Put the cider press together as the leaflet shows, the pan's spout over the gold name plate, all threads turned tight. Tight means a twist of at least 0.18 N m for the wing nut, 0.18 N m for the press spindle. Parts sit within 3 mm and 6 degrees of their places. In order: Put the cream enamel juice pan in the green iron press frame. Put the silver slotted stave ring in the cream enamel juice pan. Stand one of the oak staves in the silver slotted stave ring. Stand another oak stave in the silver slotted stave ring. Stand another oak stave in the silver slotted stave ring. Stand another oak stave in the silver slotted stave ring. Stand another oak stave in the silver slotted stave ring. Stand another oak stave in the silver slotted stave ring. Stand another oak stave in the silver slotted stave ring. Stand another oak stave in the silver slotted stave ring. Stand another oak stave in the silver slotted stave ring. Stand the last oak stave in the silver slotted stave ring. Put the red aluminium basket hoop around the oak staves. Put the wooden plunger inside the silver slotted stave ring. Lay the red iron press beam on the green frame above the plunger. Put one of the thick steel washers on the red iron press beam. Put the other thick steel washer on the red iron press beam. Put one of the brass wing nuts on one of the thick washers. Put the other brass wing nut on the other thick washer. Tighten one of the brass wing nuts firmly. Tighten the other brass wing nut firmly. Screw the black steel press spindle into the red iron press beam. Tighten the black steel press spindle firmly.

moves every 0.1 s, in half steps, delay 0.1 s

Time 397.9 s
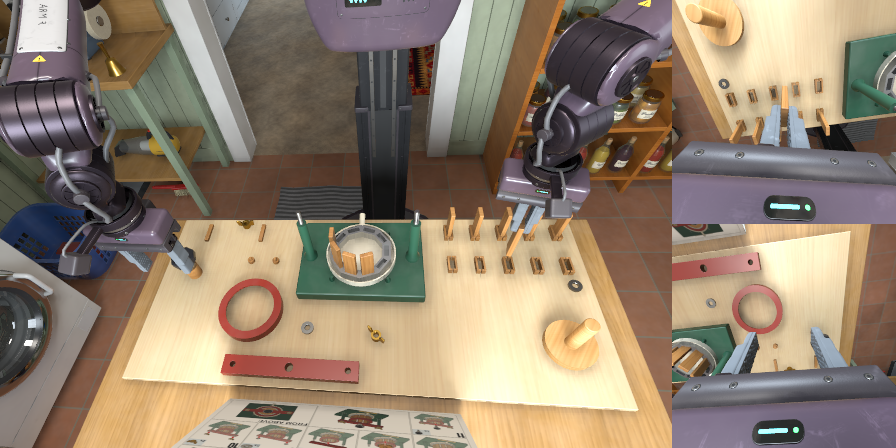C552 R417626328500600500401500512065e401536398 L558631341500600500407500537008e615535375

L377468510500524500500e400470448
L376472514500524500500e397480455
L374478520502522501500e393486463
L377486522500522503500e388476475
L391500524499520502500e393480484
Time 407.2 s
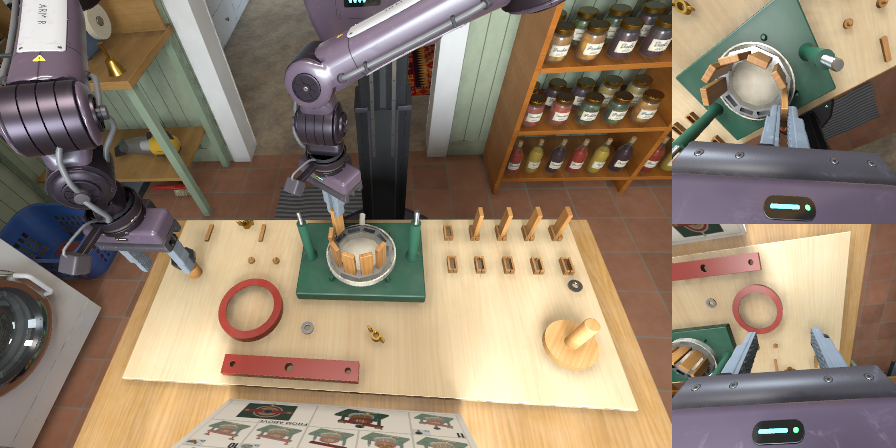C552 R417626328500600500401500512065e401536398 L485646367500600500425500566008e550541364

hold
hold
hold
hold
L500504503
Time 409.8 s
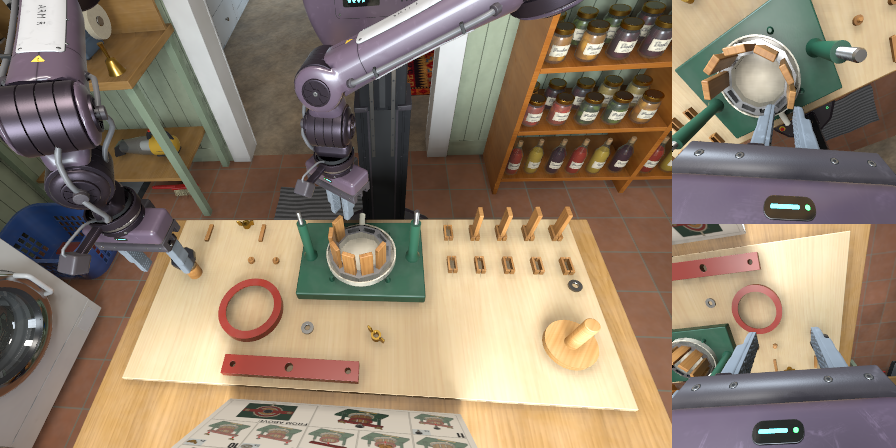C552 R416626328500600500401500512065e401536398 L493645367500600500420500560024e558540362

L623506509500472500500e607494490
L630514510500470500500e609498500
L629518511500470500500e614504510
L628522513501470498500e612506518
L625524513501470498500
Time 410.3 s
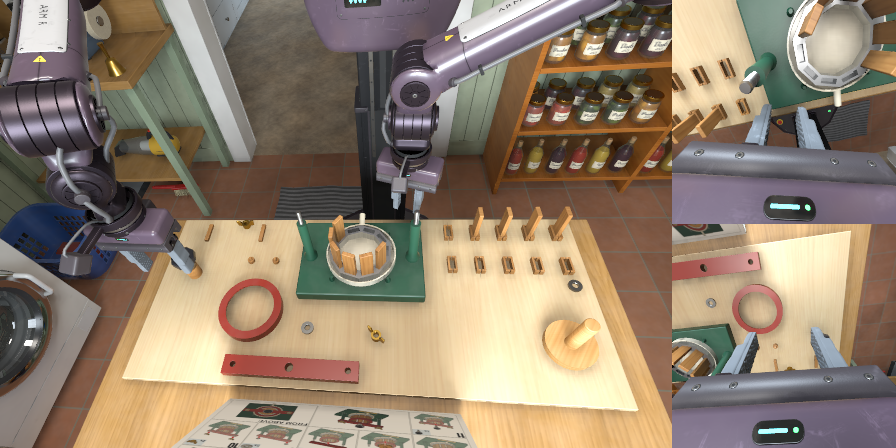C552 R417625328500600500401500512065e401536398 L528649369500600500406500535030e590540363

L625524513500470500500e626522545
L623524512500472500500e629532561
L614524510500474500500e617538572
L586520509500480500500e585532560
L555512506501488498500e549522541
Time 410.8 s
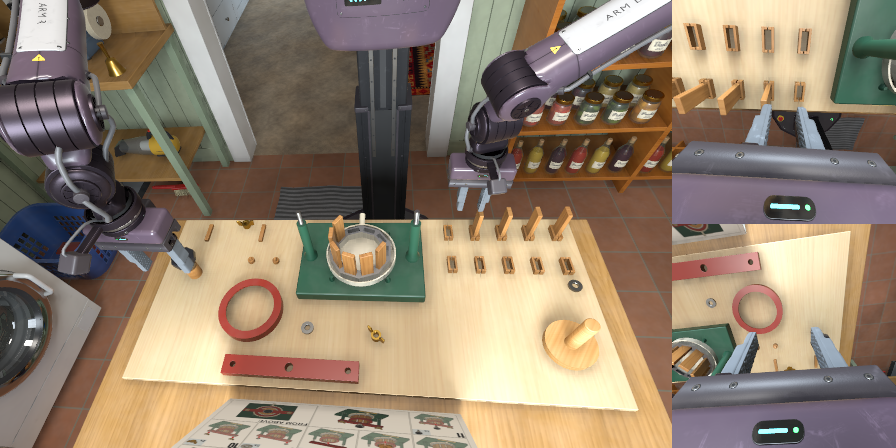C552 R417626328500600500401500512065e401537398 L559656372499600500401499510030e622548379

L524504502e521512518
L504502501498498499500
L499500502
L500498503500500500500
hold
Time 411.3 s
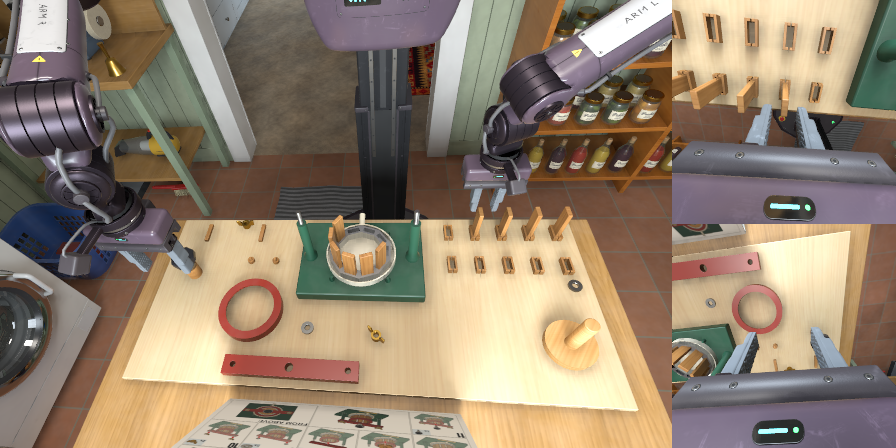C552 R417626328500600500401500512065e401536398 L562656372500600500400500508030e625549382

L502502501
L502516501
L499528502
L499528502
L500522503500500500470
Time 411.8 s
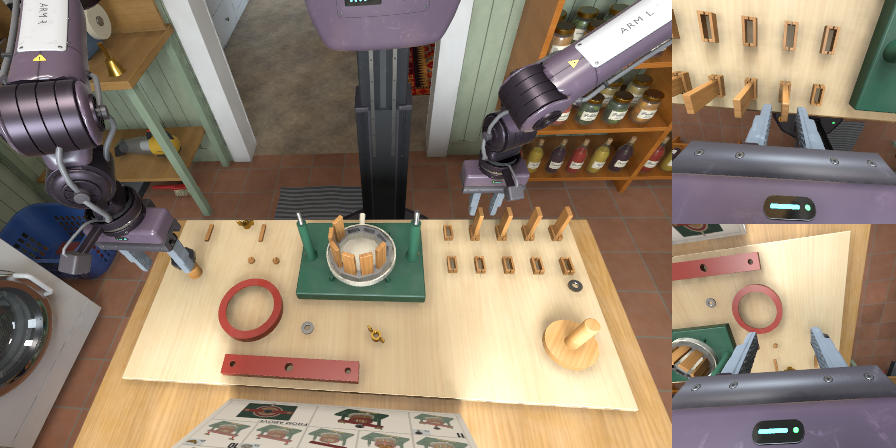C552 R417626328500600500401500512065e401536398 L562661372500600500400500508030e624552381

L500510503
hold
hold
hold
hold
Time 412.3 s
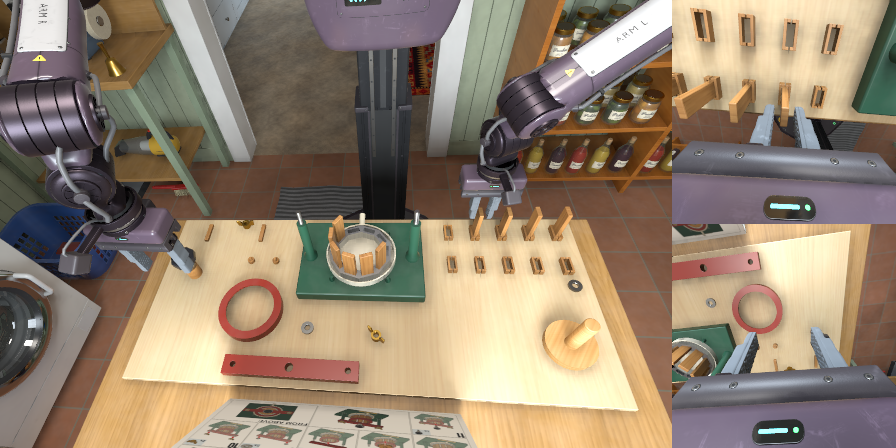C552 R417626328500600500401500512065e401536398 L561663372500600500400500508009e623553381

L502500501
hold
hold
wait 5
L502484501
L499462502500502500500
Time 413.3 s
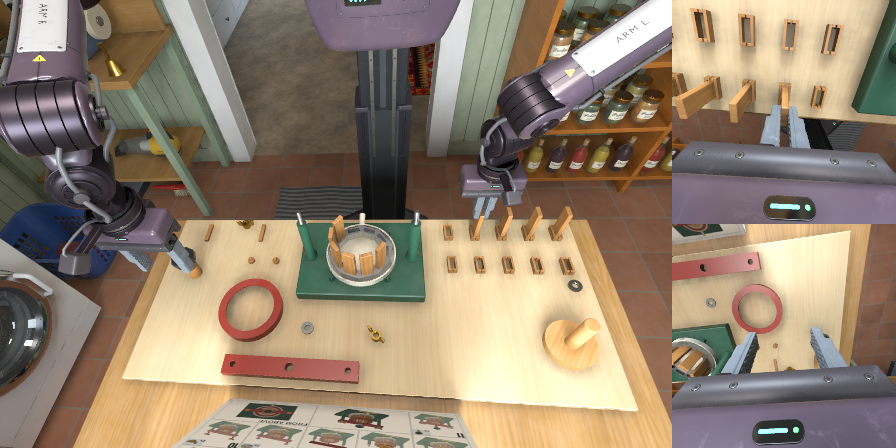C552 R417626328500600500401500512065e401536398 L562662372500600500400500508008e624552381

L483436502500510500500
L462418502500520500500e477460478
L432416500500536500500e448454456
L405422499500550500500e419452441
L391430500501558498500
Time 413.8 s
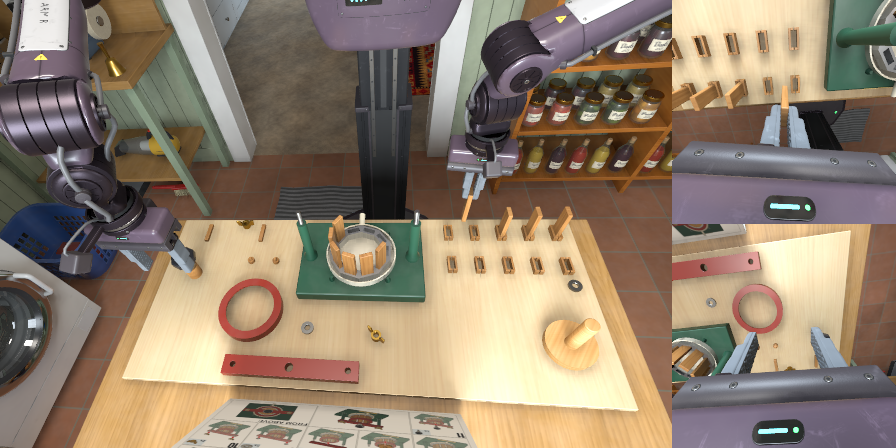C552 R417626328500600500401500512065e401537398 L547641372499600500406500535008e614541374

L382438501501560498500
L379444501500562500500e377448457
L379450501499564502500e376440474
L378460500499566502500e379458485
L379468501502566501500e383476494
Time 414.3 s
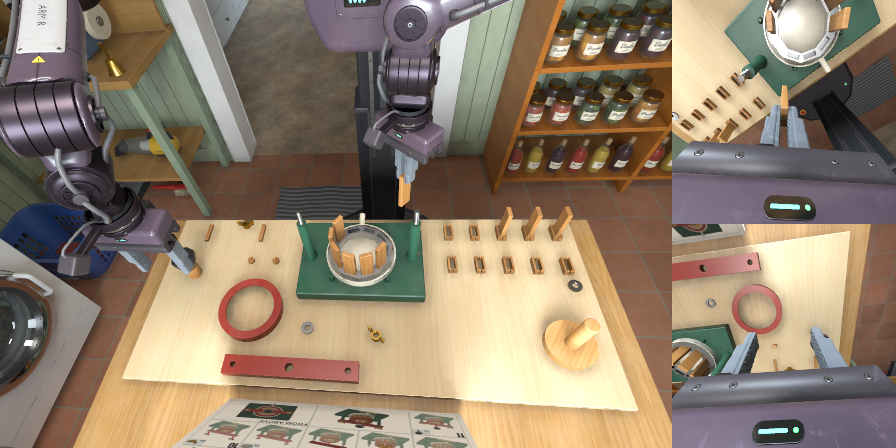C552 R417626328500600500401500512065e401537398 L513627371500600500443500582008e580528364

L391484500502560501500e393488500
L409506500499548502500e411500504
L448536500499530502500
L483560502
L502576501500502503500
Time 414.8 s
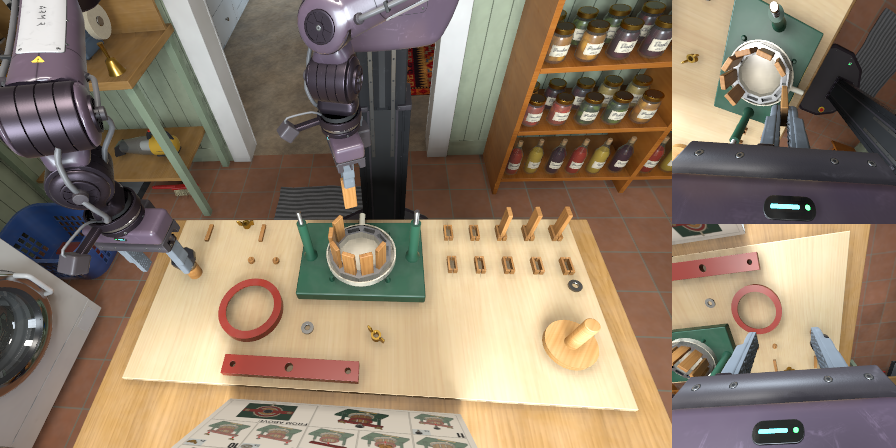C552 R416626328500600500401500512065e401537398 L493632371501600500477500597008e559530364

L506584502
L503570503e484552494
L500548503e494540495
L500524503
L503506503
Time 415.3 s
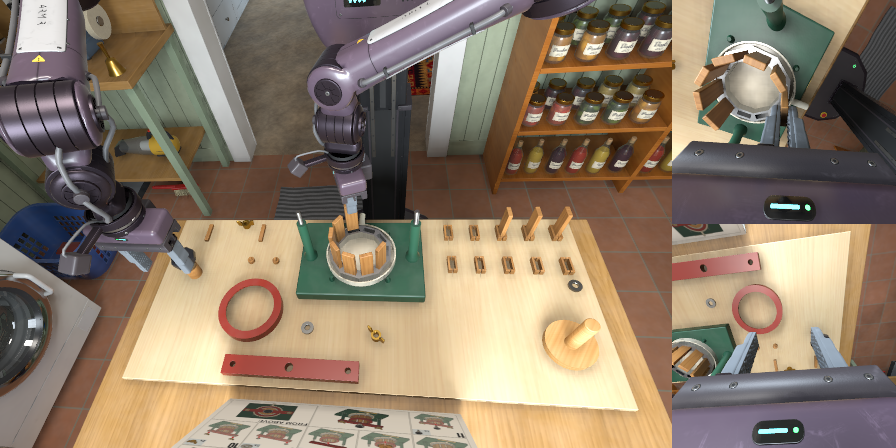C552 R417626328500600500401500512065e401536398 L493649371500600501478499597008e556541362

hold
hold
hold
hold
hold
L503496503
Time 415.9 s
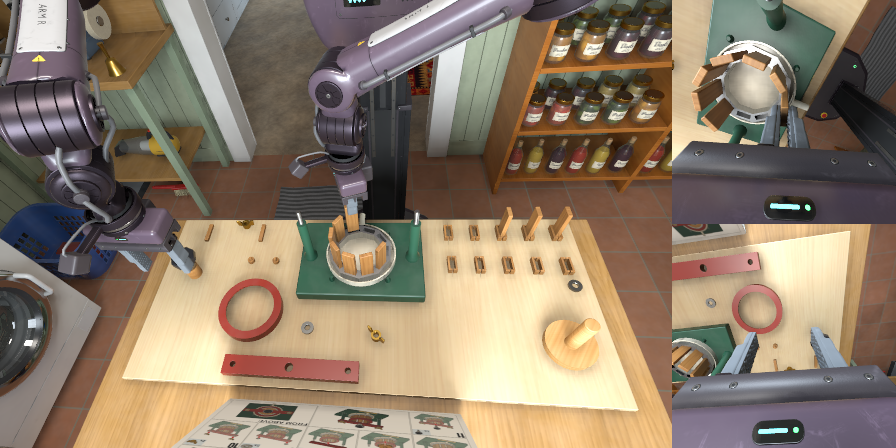C552 R417626328500600500401500512065e401536398 L493649371500600501478499597008e556541362

hold
hold
hold
L500506503
L500512503
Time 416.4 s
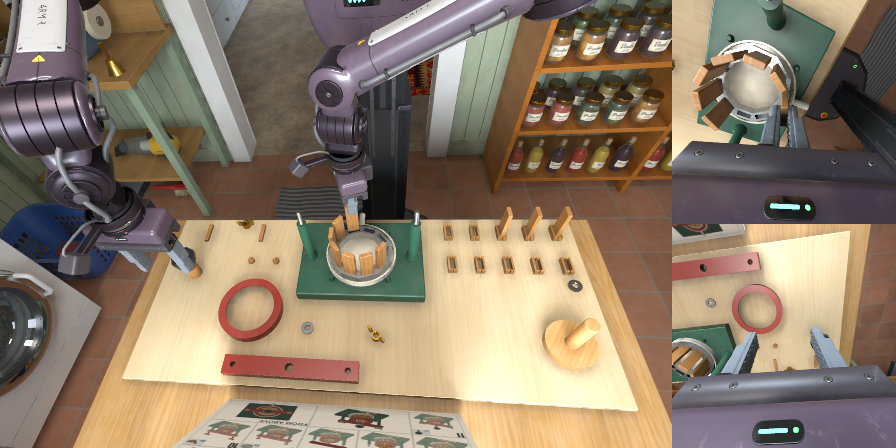C552 R417626328500600500401500512065e401536398 L493649371500600501478499597008e556541362

L503516503
L502518501
L502518501
L503516503
L503508503
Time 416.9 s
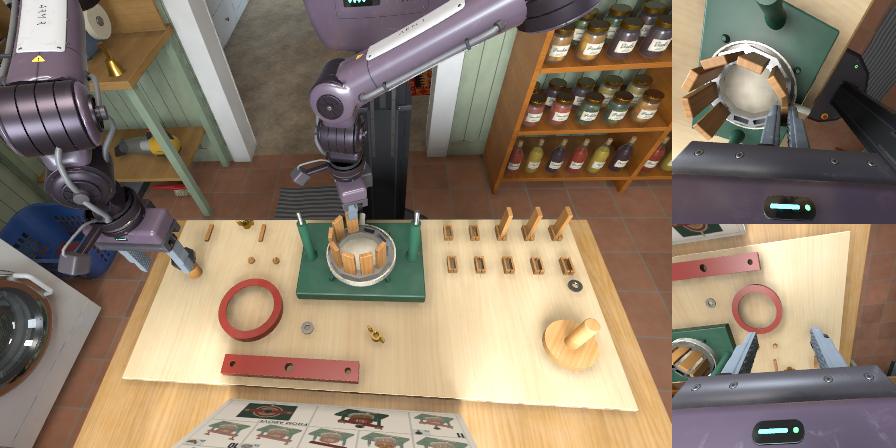C552 R417626328500600500401500512065e401536398 L493654371500600501478499597008e555544362

hold
hold
L502500501498500499514
hold
hold
hold
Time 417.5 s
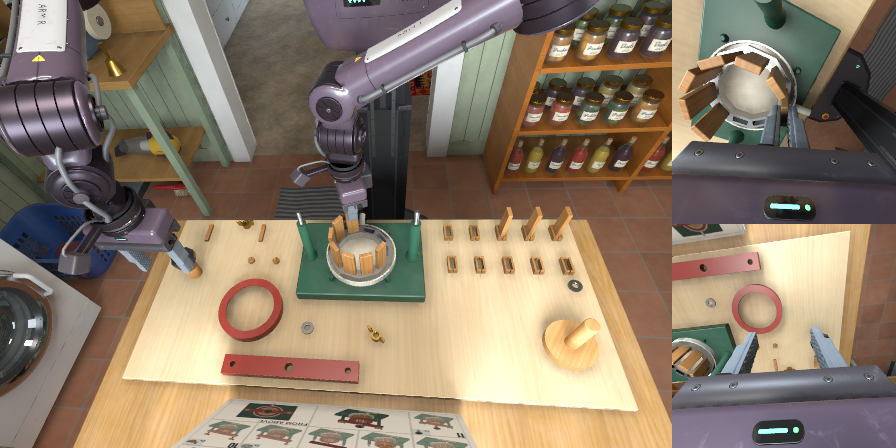C552 R417626328500600500401500512065e401536398 L493654371501600500478500597016e554545362

hold
hold
L502488504
L502468504
L512454502499496502500
